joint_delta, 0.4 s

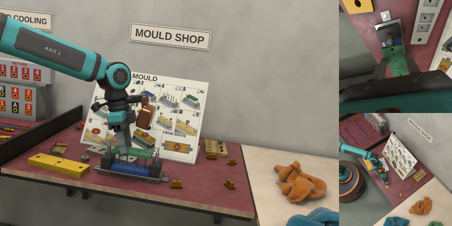R joints 28 -4 112 -10 61 47, 561 -302 91, 9 -22 -97, 94 33 1, 50. Base. Camera -195 -816 444, 87 43 -24, 47 -88 11

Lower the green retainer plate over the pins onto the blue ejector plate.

R499509532491458512490 B500500500
